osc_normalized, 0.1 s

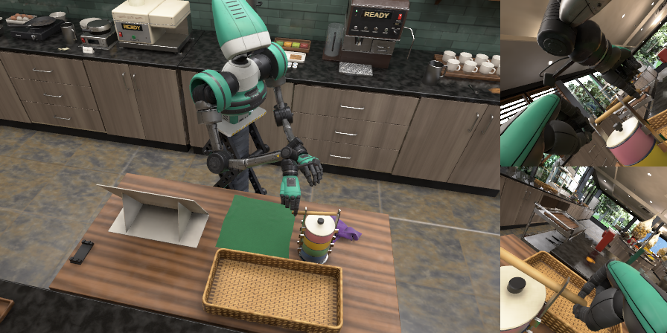R 578 -314 1066, 26 -21 -94, 57 -75 33, 2, tips 16 34 124, 16 57 125, 7 45 63, -10 43 56, -22 42 51. L 544 -151 1076, 73 -38 -57, -45 37 -82, 0, tips 15 -44 124, 22 -54 126, 4 -50 125, -13 -51 122, -27 -53 109. Base. Camera 1025 -1098 2103, -48 56 -67, 75 66 1

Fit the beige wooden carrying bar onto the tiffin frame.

[0.006, 0.005, 0.001, 0.000, 0.000, 0.000, 0.99, 0.000, 0.000, 0.000, 0.000, 0.000, 0.000, 0.000, 0.000, 0.000, 0.000, 0.000, 0.000, 0.000, 0.000, 0.000, 0.000, 0.000, 0.000, 0.000, 0.000, 0.000, 1.00, 0.000, 0.000, 0.000, 0.000, 0.000, 0.000, 0.000, 0.000, 0.000, 0.000, 0.000, 0.000, 0.000, 0.000, 0.000, 0.000, 0.000, 0.000]
